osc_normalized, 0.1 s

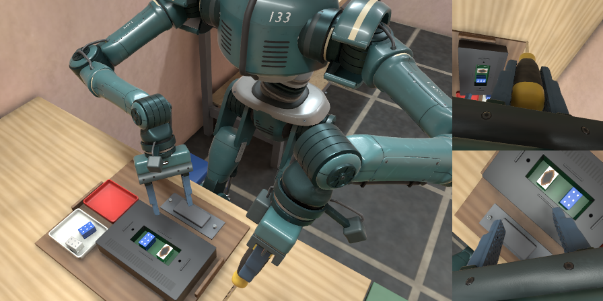R 457 17 119, 25 35 -90, 80 -60 -1, 62. L 547 266 270, 36 -20 -91, 93 12 34, 29. Base. Camera 781 375 773, -58 -39 -72, -56 83 0

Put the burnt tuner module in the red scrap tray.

[0.035, -0.001, -0.001, 0.000, 0.001, -0.105, -0.12, 0.000, 0.000, 0.000, 0.000, 0.000, 0.000, 0.99, 0.000, 0.000, 0.000]
